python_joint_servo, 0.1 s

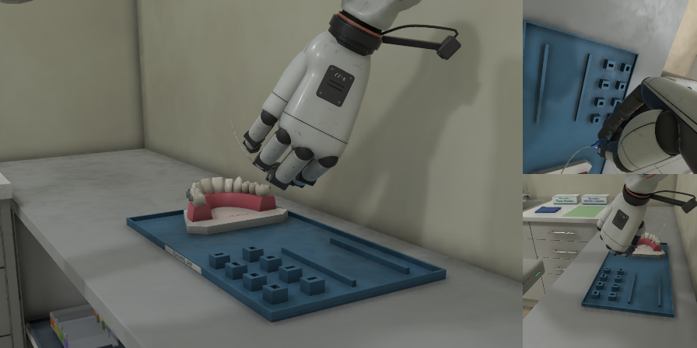R joints 15 35 62 -33 137 55, 638 -23 999, 7 81 -58, -62 -42 -67, 0, tips 21 57 176, 30 77 178, 6 76 177, -17 71 173, -39 75 155. Torso joints 406. Base. Camera 153 -773 1159, 49 85 -19, 86 -51 -2
arm.servo_j([0.262, 0.606, 1.091, -0.577, 2.383, 0.965])
arm.gripper.move(0.000)
arm.move_thumb(0.021, 0.057, 0.176)
arm.move_index(0.030, 0.077, 0.178)
arm.move_middle(0.006, 0.076, 0.177)
arm.move_ring(-0.017, 0.071, 0.173)
arm.move_little(-0.039, 0.075, 0.155)
torso.move(0.406)
base.move(0.000, 0.000, 0.000)

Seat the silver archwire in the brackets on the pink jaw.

arm.servo_j([0.242, 0.585, 1.137, -0.437, 2.222, 0.730])
arm.move_thumb(0.022, 0.060, 0.175)
arm.move_index(0.030, 0.073, 0.177)
